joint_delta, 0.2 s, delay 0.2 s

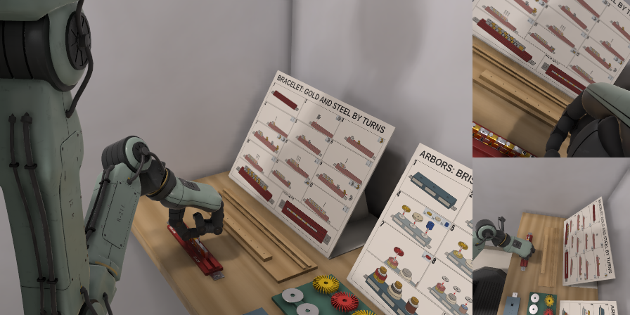R joints -55 -12 127 -34 -91 52, 379 242 50, 7 1 -100, 99 -8 7, 0, tips 22 48 129, 26 64 131, 8 53 82, -13 49 74. Torso joints 650. Camera -12 -724 756, 39 80 -45, 89 -45 -2

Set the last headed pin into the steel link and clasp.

R500498494500507504500t501504498i500497498m500500500r500500500
